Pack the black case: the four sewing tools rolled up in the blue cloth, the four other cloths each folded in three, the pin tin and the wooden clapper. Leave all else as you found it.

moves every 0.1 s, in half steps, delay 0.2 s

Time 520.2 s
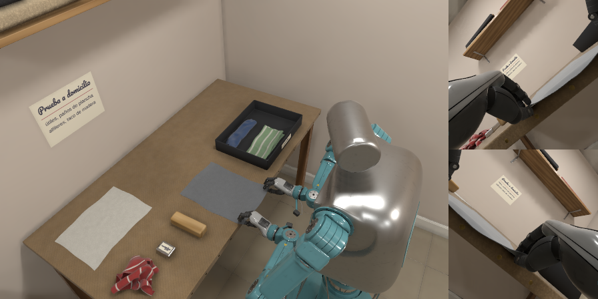C542 R532797505437564543447424536000t516540624i521555625m504555625e617764532 L503797462437564543553577463005t515463624i521444625m504442625e513769369

Rt500506500i500493499m500495500 Li500504500m500505500
Rt500507499i500493498m500494499 Lt500495500i500507499m500506500
Rt500508498m500497499 Lt500493499m500506499
Rt501514495i499490496m500495497 Lt500496499i500504499
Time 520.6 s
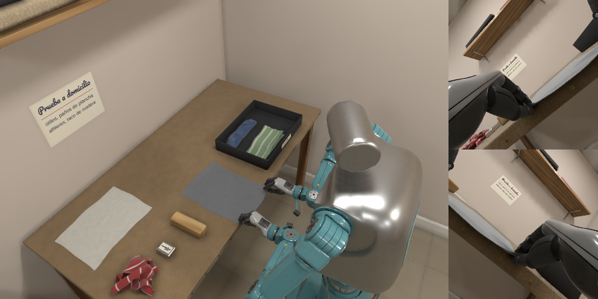C542 R533797505437564543447423536000t515539626i522553626m504551627e617764532 L503797462437564543553577463000t515462625i521448626m504446626e513769369

Rt501520493i498487495m500494496 Lt500490497i499505498
Lt501485495i499509497m501505497
Lt501481493i499510496m501506496
hold
hold
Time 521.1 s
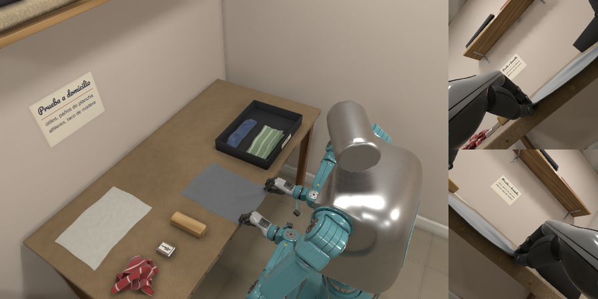C542 R533797505437564543447423536000t515538626i521551626m503549625e617764532 L503797462437564543553577463000t516462626i522449626m504448626e513769369

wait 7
L502502501
hold
hold
hold
R496492502 L498492503
R495484504 L495482504
